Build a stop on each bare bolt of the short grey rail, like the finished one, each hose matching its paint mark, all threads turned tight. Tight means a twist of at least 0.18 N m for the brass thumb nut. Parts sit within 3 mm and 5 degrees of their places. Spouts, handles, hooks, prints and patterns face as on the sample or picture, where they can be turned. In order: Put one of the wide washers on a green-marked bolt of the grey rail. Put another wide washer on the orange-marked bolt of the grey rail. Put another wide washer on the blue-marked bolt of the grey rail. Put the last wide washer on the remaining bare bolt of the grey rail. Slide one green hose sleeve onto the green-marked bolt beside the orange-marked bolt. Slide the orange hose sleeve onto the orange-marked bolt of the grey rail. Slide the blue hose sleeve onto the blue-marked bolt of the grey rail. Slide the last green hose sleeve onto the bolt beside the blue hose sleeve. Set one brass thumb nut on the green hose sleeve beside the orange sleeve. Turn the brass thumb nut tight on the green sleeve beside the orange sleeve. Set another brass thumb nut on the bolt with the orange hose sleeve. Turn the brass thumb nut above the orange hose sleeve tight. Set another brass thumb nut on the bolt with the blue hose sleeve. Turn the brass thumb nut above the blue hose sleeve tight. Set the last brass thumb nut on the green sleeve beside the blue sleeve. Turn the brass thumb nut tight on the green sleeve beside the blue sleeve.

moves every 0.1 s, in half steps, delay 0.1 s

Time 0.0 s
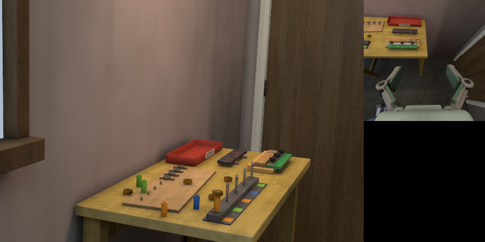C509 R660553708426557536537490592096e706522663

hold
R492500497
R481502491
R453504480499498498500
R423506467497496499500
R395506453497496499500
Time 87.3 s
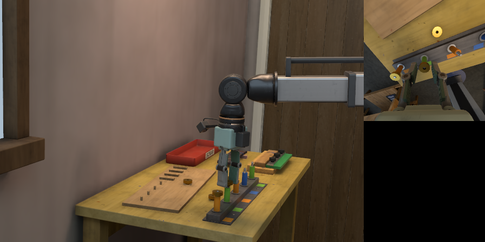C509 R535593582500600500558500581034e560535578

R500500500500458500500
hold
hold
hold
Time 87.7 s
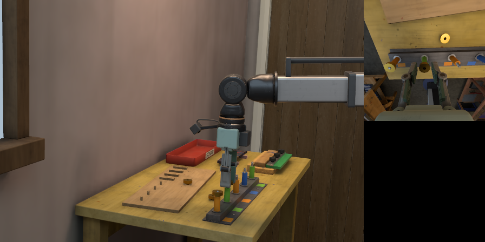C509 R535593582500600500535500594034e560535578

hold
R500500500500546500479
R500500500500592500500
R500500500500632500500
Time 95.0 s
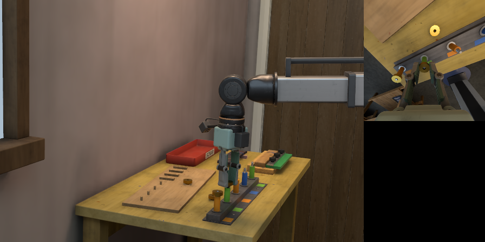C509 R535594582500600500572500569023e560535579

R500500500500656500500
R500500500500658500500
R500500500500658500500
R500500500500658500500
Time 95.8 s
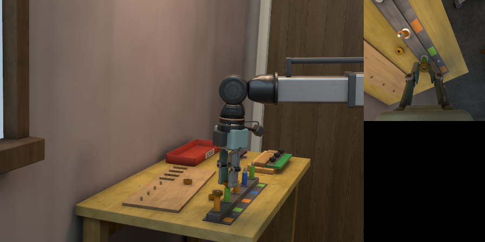C509 R535594582500600500553500415023e560535578

R500500500500658500500
R500500500500658500500
R500500500500656500500
R500500500500656500500
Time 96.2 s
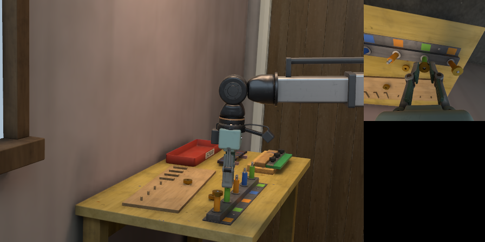C509 R535594582500600500473500404023e560535578

R500500500500656500500
R500500500500658500500
R500500500498658501500
R500500500498658501500
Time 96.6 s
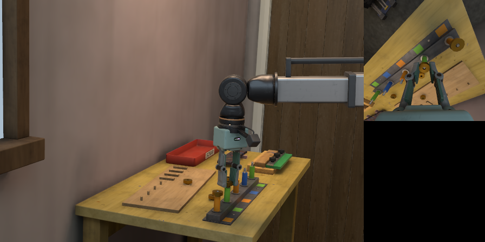C509 R535594582500600500415500447023e560535578

R499500498500656500500
R499500498500656500500
R499500498500656500500
R500500500500658500500
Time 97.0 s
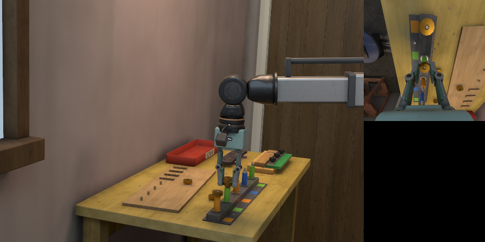C509 R535594582500600500407500537023e560535578

R500500500500658500500
R500500500500650500500
R500500500500610500500
R499500498500564500500
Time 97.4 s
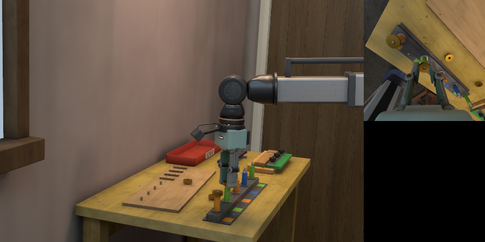C509 R535594582500600500465500594023e560535578

hold
hold
hold
hold
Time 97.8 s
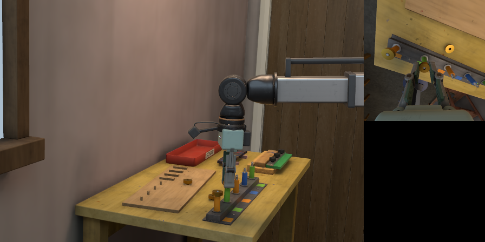C509 R535594582500600500492500600023e560535578

R500500500500500500511
R500500500500492500500
R500500500500452500500
R500500500500408500500
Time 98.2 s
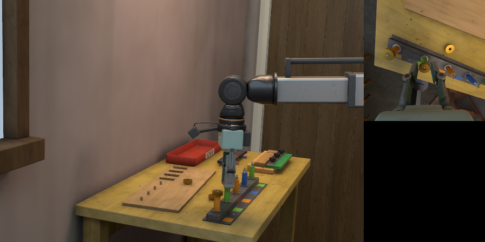C509 R535594582500600500492500600035e560535578

R500500500500370500500
R500500500498354501500
R500500500498346501500
R500500500500344500500
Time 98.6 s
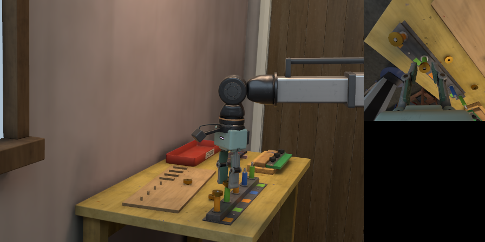C509 R535594582500600500449500586034e560535578

R500500500500344500500
R500500500500344500500
R500500500500344500500
R500500500500344500500
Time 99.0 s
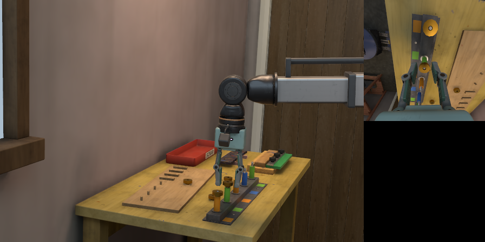C509 R535594582500600500401500510034e560535578

R500500500500344500500
R500500500500344500500
R500500500500342500500
R500500500500342500500
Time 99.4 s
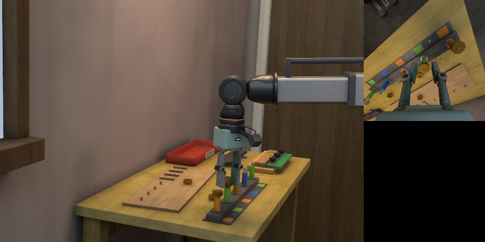C509 R535594582500600500426500433034e560535578

R500500500500342500500
R500500500500344500500
R500500500500344500500
R500500500500344500500
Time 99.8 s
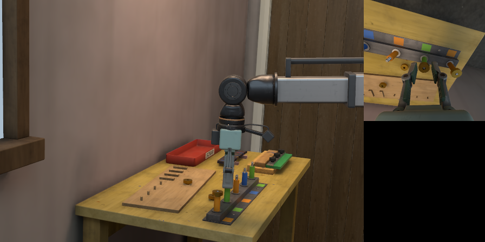C509 R535594582500600500490500400034e560535578

R500500500500344500500
R500500500500344500500
R500500500500344500500
R500500500500344500500
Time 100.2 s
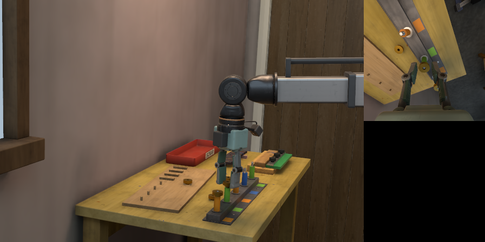C509 R535594582500600500567500426034e560535578

R500500500500344500500
R500500500500342500500
R500500500500342500500
R500500500500342500500
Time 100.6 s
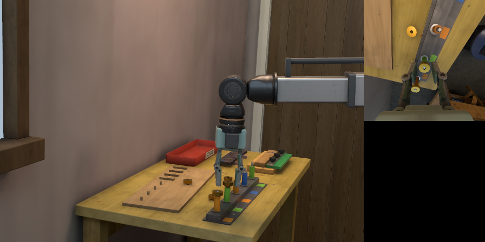C509 R535594582500600500599500510034e560535578

R500500500500344500500
R500500500500352500500
R500500500500390500500
R500500500500442500479
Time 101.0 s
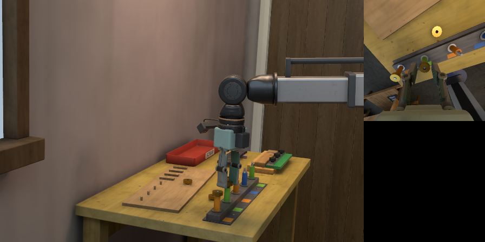C509 R535594582500600500559500580034e560535578

R500500500500518500500
R500500500500582500500
R500500500500626500500
R500500500500646500500
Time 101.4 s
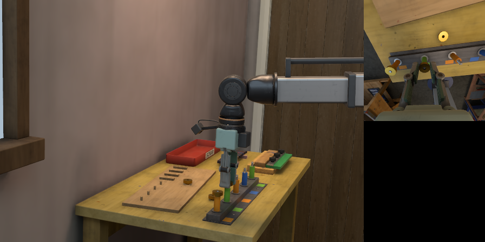C509 R535594582500600500551500586025e560535578

R500500500500654500500
R500500500500656500500
R500500500500658500500
R500500500500658500500
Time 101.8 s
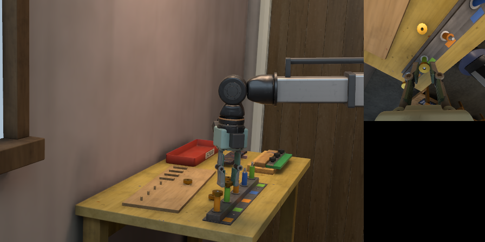C509 R535594582500600500597500525025e560535578

R500502500500658500500
R500502500500656500500
R500500500500656500500
R500500500500656500500
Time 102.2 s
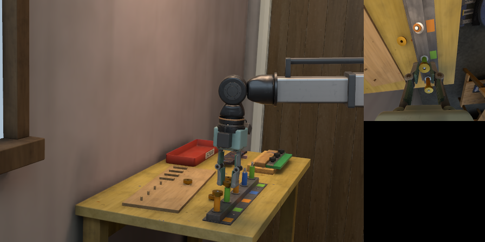C509 R535594582500600500583500444025e560535579

R500500500500658500500
R500500500500658500500
R500500500500658500500
R500500500500656500500
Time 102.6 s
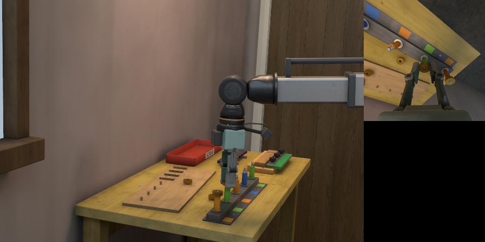C509 R535594582500600500514500401025e560535579

R500500500500656500500
R500500500500656500500
R500500500500658500500
R500500500500658500500
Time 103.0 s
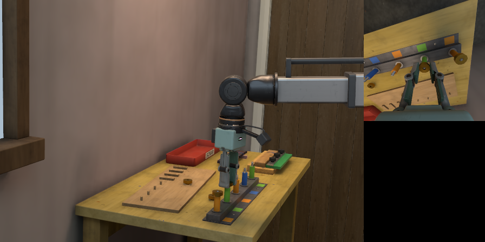C509 R535594582500600500445500417025e560535578

R500500500499658498500
R500500500499656498500
R500500500499656498500
R500500500500656500500
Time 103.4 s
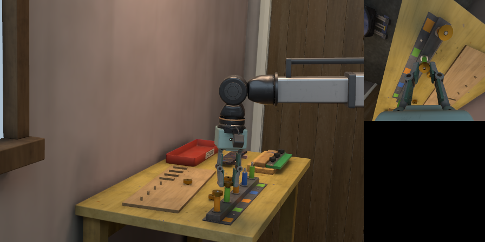C509 R535594582500600500400500496025e560535578

R500500500500658500500
R500500500499658498500
R500500500499658498500
R500500500500650500500
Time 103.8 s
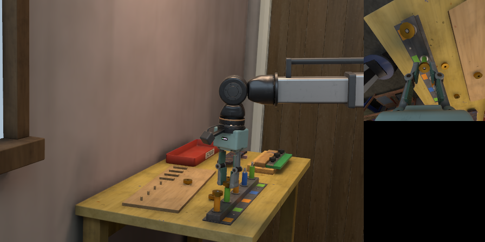C509 R535594582500600500423500564025e560535578

R500500500500610500500
hold
R500500500500528500500
hold
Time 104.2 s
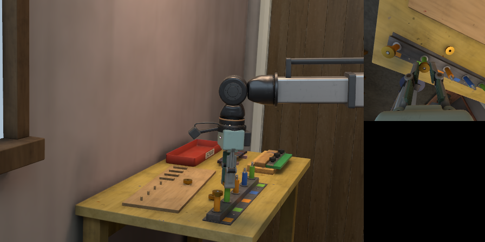C509 R535594582500600500489500599025e560536578

hold
hold
R500500500500498500510
R500500500500490500500
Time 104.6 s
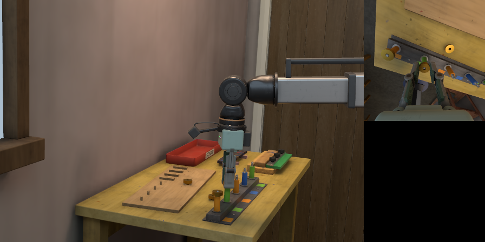C509 R535594582500600500493500600025e560536578

R500500500500452500500
R500500500500408500500
R500500500500372500500
R500500500500352500500
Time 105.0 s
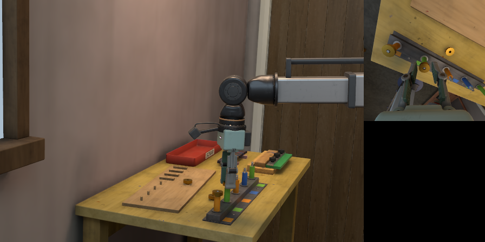C509 R535594582500600500482500598035e560536578

R500500500500346500500
R500500500500344500500
R500500500500344500500
R500500500500344500500
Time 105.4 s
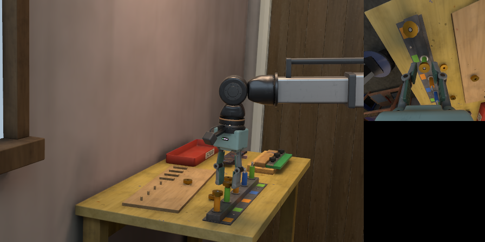C509 R535594582500600500413500549035e560536578

R500500500500344500500
R500500500500344500500
R500500500500344500500
R500500500500344500500
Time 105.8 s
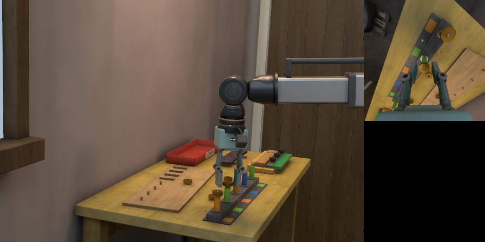C509 R535594582500600500402500479035e560536578

R500500500500342500500
R500500500500342500500
R500500500500342500500
R500500500500344500500
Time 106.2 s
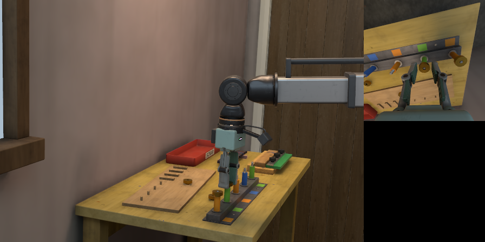C509 R535594582500600500450500413035e560536579

R500500500500344500500
R500500500500344500500
R500500500501344502500
R500500500501344502500
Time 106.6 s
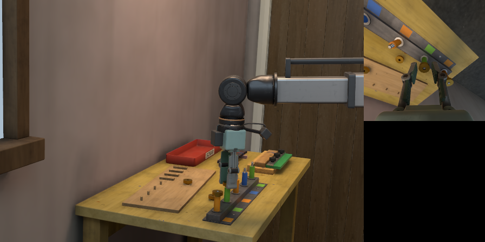C509 R535594582500600499541499409035e560536579

R500500500501344502500
R500500500500344500500
R500500500500344500500
R500500500500342500500
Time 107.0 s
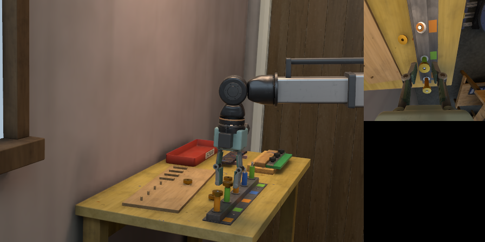C509 R535594582500600500595500469035e560536579

R500500500500342500500
R500500500500342500500
R500500500500344500500
R500500500500352500500
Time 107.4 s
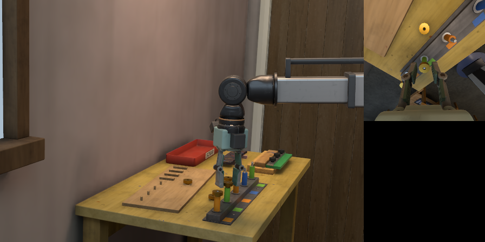C509 R535594582500600500587500550035e560536578

R500500500500390500500
R500500500500442500479
R500500500500518500500
R500500500500582500500
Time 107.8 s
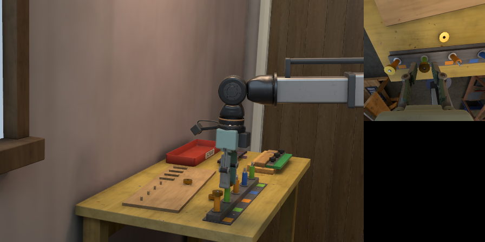C509 R535594582500600500541500591035e559536578

R500500500500626500500
R500500500500646500500
R500500500500654500500
R500500500500656500500
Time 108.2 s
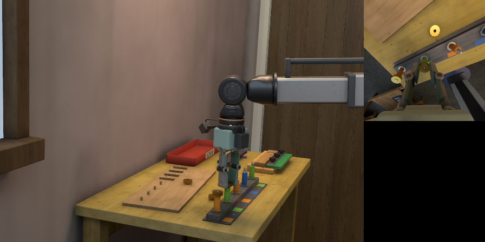C509 R535594582500600500579500562024e560536579

R500500500500658500500
R500500500500658500500
R500500500500658500500
R500500500500652500500
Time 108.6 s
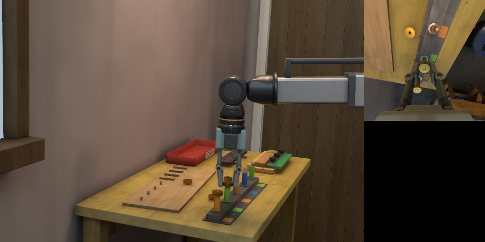C509 R535594582500600500599500483024e560536579

R500500500500626500500
R500500500500596500500
R500500500500570500500
R500500500500558500500
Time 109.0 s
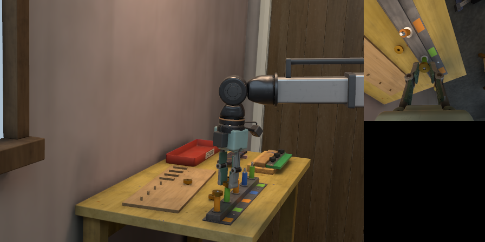C509 R535594582500600500563500422024e560536579

R500500500500554500500
R500500500500558500500
R500500500500582500500
R500500500500612500500
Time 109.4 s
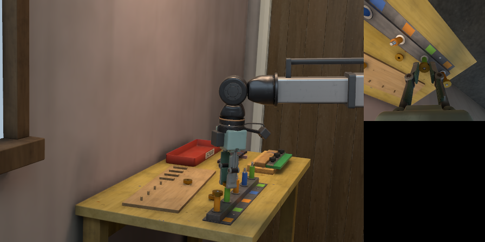C509 R535594582500600500536500407024e560536579

R500500500499638498500
R500500500499650498500
R500500500499654498500
R500500500500656500500
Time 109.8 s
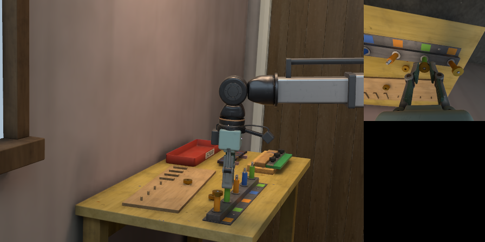C509 R535594582500600500472500404024e560536578

R500500500500656500500
R500500500500658500500
R500500500500658500500
R500500500500658500500
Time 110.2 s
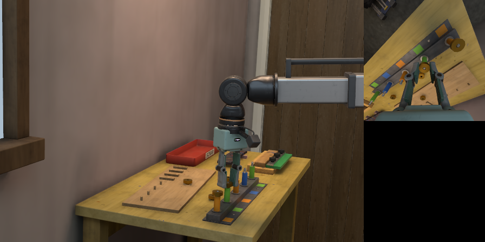C509 R535594582500600500410500456024e560536578

R500500500500656500500
R500500500500656500500
R500500500500656500500
R500500500500658500500
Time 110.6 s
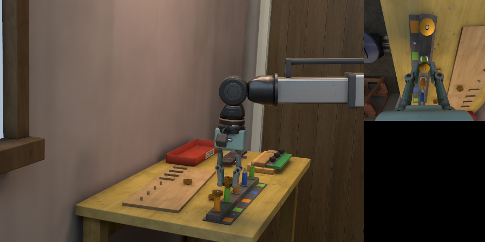C509 R535594582500600500404500527024e560536578

R500500500500658500500
R500500500500650500500
R500500500500610500500
R500500500500564500500
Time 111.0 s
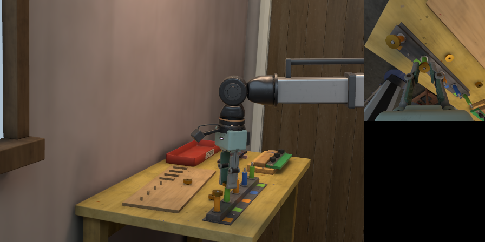C509 R535594582500600500465500594024e560536578

hold
hold
hold
hold
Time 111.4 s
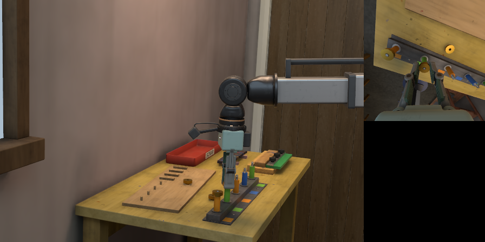C509 R535594582500600500492500600024e560536578

R500500500500500500510
R500500500500492500500
R500500500500454500500
R500500500500408500500
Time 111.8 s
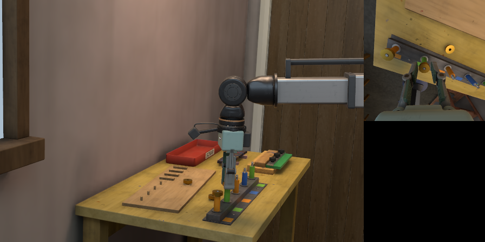C509 R535594582500600500492500600031e560536578

R500500500500370500500
R500500500500352500500
R500500500500346500500
R500500500500344500500
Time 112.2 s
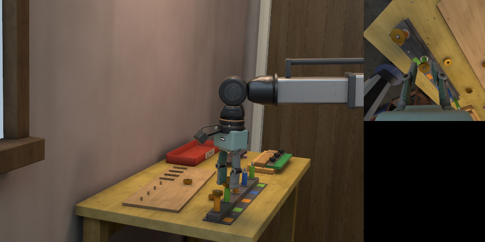C509 R535594582500600500432500573034e560536578

R500500500500344500500
R500500500500344500500
R500500500500344500500
R500500500500344500500
